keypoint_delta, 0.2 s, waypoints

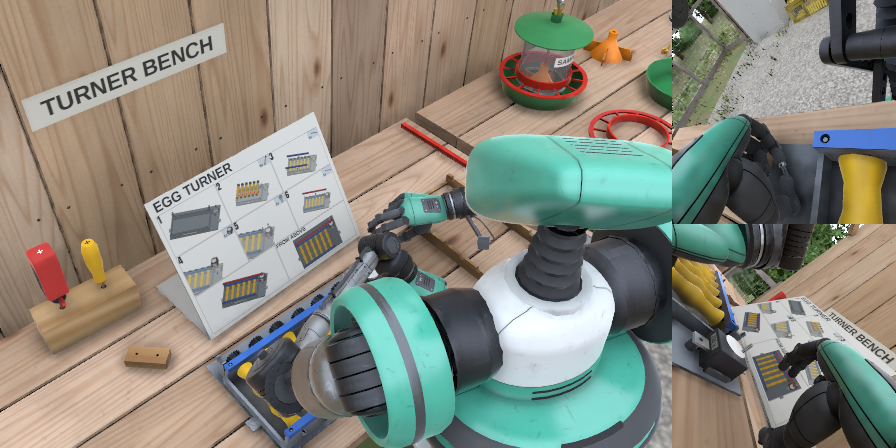R 121 1058 1057, -66 74 9, -72 -61 -33, 69, tips 15 5 124, 24 89 126, 6 88 125, -10 41 66, -21 39 60. L 196 1121 864, 4 100 0, -98 4 22, 6, tips 17 -31 106, 18 -60 107, 6 -43 68, -10 -41 61, -21 -40 56. Base. Camera 1123, 1 70 72, 100 -1 0

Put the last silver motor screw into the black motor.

R500500500503503501497497498t500500500i500500500m500500500r500500500l500500500 L502500500506501498498501507t500499499i500502500m500500500r500500500l500500500 B500500500
